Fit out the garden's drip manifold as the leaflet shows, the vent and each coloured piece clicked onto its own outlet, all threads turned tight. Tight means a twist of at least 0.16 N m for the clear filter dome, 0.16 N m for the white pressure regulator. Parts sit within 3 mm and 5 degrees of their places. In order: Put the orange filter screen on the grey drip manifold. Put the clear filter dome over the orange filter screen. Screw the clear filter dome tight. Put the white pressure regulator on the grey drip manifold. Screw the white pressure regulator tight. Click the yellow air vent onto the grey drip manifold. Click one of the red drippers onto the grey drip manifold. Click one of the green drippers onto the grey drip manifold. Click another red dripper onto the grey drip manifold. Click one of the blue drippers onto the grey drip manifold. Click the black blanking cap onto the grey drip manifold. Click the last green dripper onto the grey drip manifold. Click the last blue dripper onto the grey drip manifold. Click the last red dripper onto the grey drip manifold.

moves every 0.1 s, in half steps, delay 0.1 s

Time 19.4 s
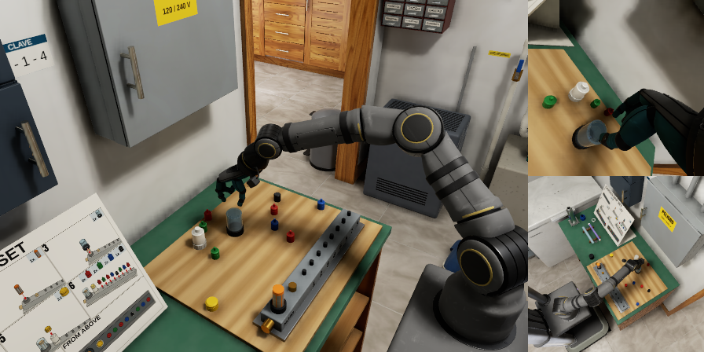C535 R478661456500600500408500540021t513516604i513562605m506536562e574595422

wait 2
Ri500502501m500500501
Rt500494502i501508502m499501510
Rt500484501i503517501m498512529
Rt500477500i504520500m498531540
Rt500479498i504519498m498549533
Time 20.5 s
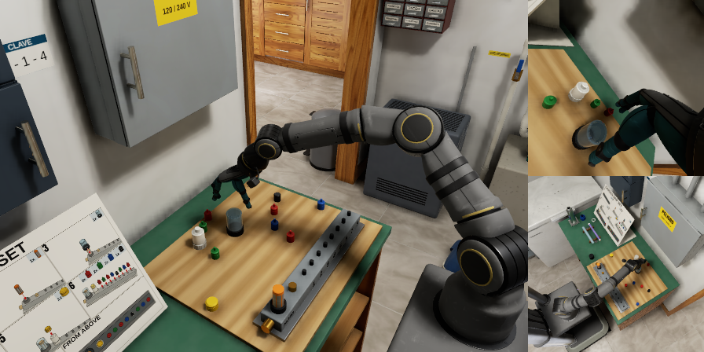C535 R478661456500600500408500540081t513490603i517587605m503585606e574595422

hold
Rm500501500
hold
Rt500502501i501500500m500499500
Rt500510501i500494500m500493500
Rt500516501i500489500m500488500
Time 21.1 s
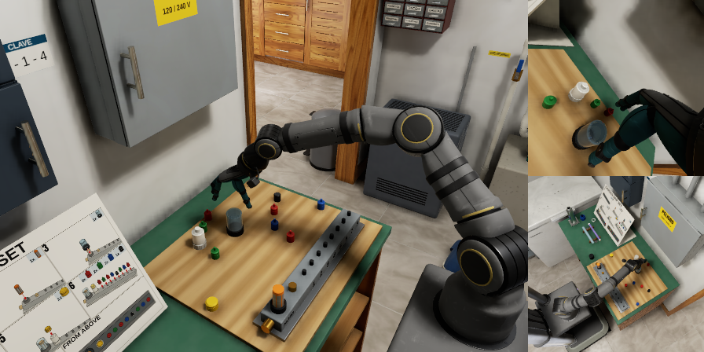C535 R478661456500600500408500540081t513490604i518587605m503589605e574595422

Rt500511501i500489500m500488500
Rt500509500i500491500m500489500
Rm500495500
Rt500501498m500496500
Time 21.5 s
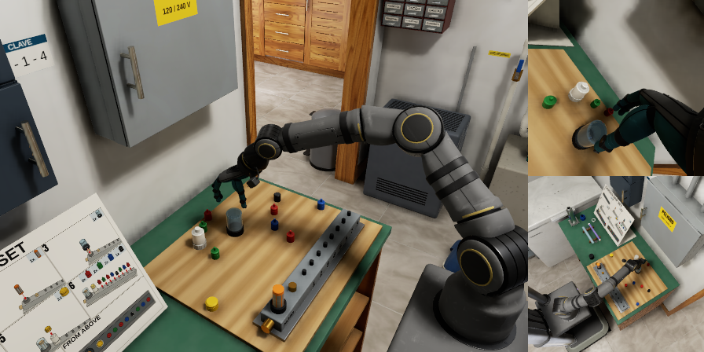C535 R478661456500600500408500540057t513505606i517574605m503575605e574595422

Rt500496500i500497500m500497500
Rt500502501i500495500m500496500
Rt500502500i500501500m500499500
Rt500508500i500499500m500499500
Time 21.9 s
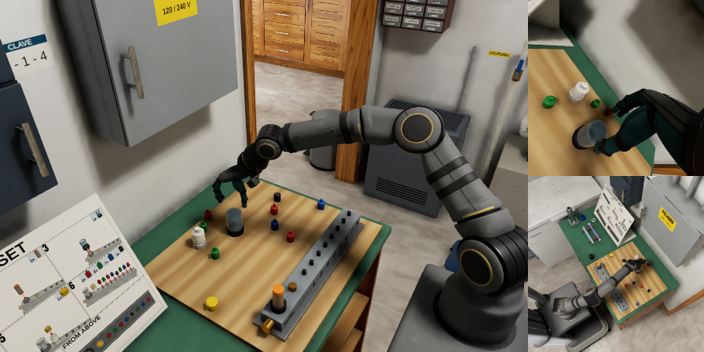C535 R478661456500600500408500540053t513505605i517569606m503571605e574595422

Rt501510499i500497500m500499500
Rt501510499i500495500m500498500
R502510501t500498500i500501500m500501500
R502528501t499493500i500505500
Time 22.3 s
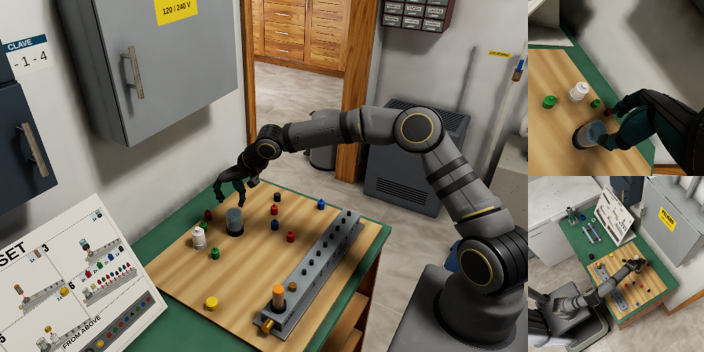C535 R478661456500600500408500540041t513515605i517567606m503570605e574595422

R502538501t499492500
R502536501
R502532501
R502530501
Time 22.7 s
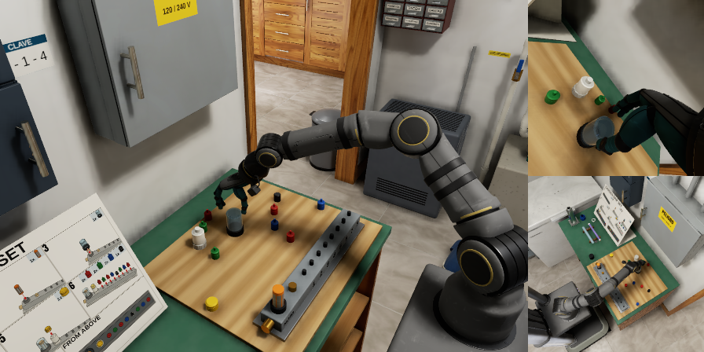C535 R478667456500600500408500540052t512507605i517572606m503572605e573596423

R500528500
R500526500
R500520500
hold
